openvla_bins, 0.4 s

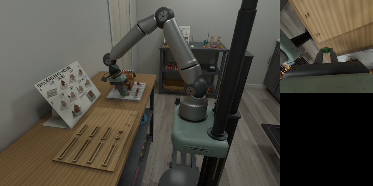R -100 3 1052, 31 85 42, -78 -2 62, 21. Base. Camera 620, -2 -88 -47

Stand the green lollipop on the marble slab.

154 76 188 82 169 171 1 128 128 128
